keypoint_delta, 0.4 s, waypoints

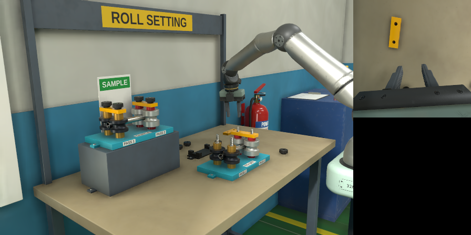R 266 300 1488, 10 99 10, 88 -4 -47, 43. Base. Camera 1272, -1 20 98, 100 3 0

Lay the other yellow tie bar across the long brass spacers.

R502576605514497520495502494 B500500500
